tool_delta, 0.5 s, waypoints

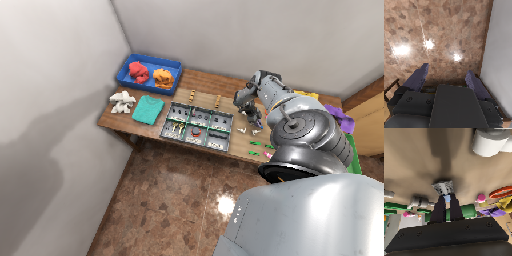R 458 902 454, 58 75 -30, 46 0 89, 15. L -316 752 -343, 0 100 0, -87 0 49, 94. Base. Camera 930, 0 90 43, 100 0 0

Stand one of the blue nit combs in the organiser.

R489499484499501502494 L500500500 B500500500
